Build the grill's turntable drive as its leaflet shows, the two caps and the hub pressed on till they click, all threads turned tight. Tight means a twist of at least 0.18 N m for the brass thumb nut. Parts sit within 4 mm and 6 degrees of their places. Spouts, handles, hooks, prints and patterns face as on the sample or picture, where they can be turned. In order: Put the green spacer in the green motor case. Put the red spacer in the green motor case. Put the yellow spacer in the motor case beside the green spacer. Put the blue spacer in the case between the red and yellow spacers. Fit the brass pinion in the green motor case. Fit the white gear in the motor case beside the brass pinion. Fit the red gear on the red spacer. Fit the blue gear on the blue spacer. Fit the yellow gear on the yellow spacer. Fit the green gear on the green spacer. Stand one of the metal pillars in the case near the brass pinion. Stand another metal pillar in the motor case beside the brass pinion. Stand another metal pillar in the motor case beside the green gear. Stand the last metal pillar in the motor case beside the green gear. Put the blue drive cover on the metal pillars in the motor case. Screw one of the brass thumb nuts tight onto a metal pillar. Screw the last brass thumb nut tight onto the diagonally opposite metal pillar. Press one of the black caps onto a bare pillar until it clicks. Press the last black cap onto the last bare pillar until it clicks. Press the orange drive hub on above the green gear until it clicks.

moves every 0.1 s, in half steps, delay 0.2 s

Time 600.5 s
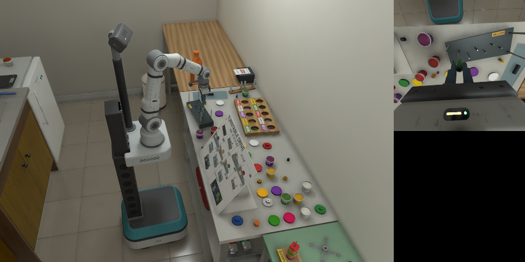C542 R516821674500600500475500597014e450714628

R500528500
R500538500
R502554500
R502564500
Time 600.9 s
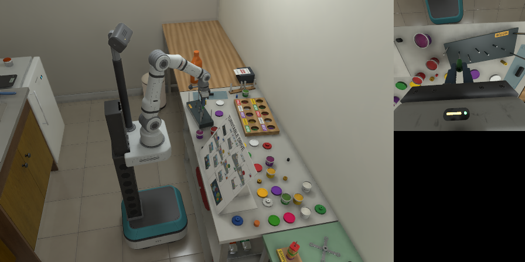C542 R516827674500600500475500597014e453715629

R502570500
R502568500
R502562500
R502554500
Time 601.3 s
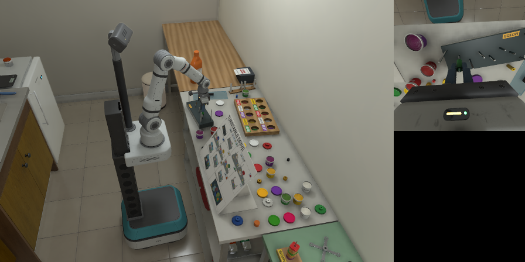C542 R515839674500600500475500597014e459717634

R502538500
R502522500
R502510500
hold
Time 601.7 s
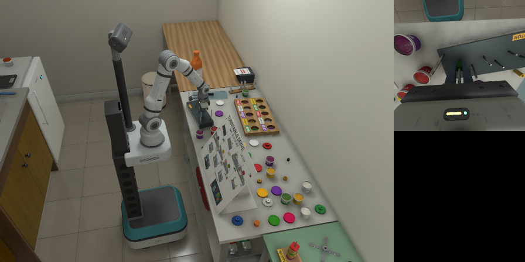C542 R515849674500600500475500597014e465720638

hold
R502504500500500500510
R502500500500500500509
R502488500
R502470500
R500442500
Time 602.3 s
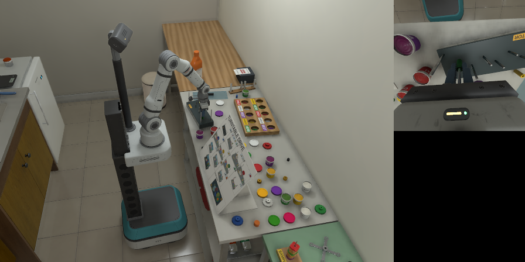C542 R515849674500600500475500597015e465720639

R498420500
R498410500
R502412496
R523422479500506500500
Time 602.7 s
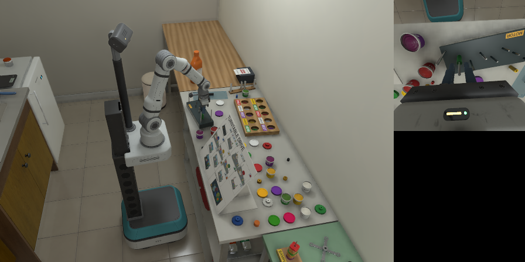C542 R516839674500600500475500597023e460717634

R546438458500512500503
R567464439500518500500
R577488431500520500500
R579516431498520500500
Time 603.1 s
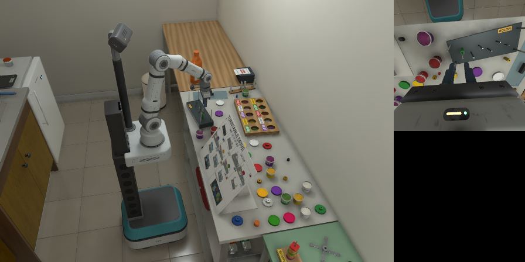C542 R520824670500600500479500598023e453714628

R579534433498520500500
R578552441500520500500
R576564449500520500500
R570578461500520498500
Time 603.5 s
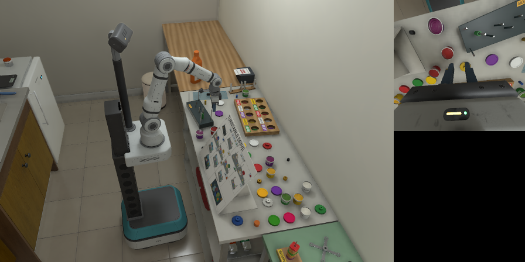C542 R535825657500600500493500600026e462717627

R565586473498520498500
R556590488500518498500
R546588498500516500500
R532568503500514500500
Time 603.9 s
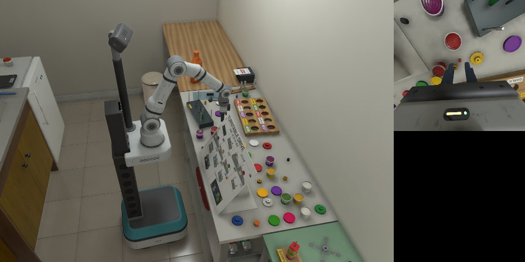C542 R549839648500600500507500600026e478723628

R518544503
R506520502500504498500
R500508502500502498500
hold
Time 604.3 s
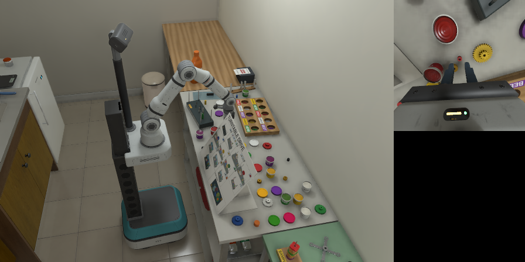C542 R557853648499600500516500599026e490731631

hold
hold
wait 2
R500512500
R500526498
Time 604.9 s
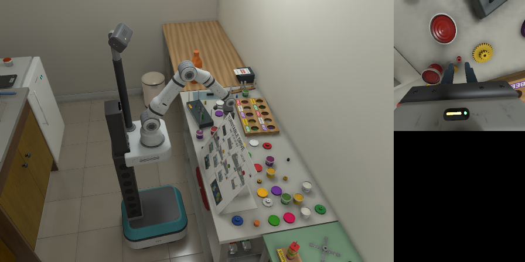C542 R557855648500600500517500599026e491732631

R498542498
R498548498
R498546500
R500536500
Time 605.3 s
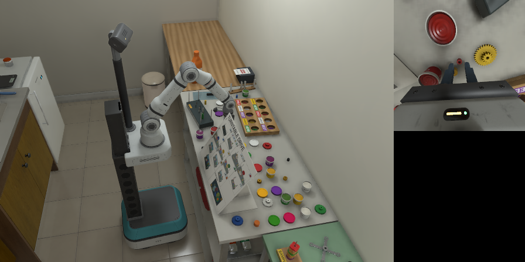C542 R556860648500600500517500599026e493734631

R500520500
hold
hold
R500498500500500500484
